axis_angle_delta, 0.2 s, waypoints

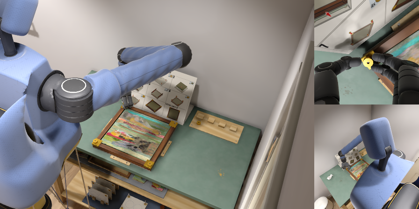R 712 -77 45, 0 0 -100, -66 -75 0, 24, tips 0 -24 159, 15 23 161, -15 22 160. Base. Camera -646 -862 1571, 66 28 -70, 43 -90 5

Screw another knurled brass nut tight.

position: -0.1 0.0 0.0; rotation: 0.00 0.00 1.00 26.5; gripper: 2.4; thumb: 0.0 -0.1 0.0; index: 0.0 0.0 0.0; middle: 0.0 0.0 0.0
base: 0.0 0.0 0.0
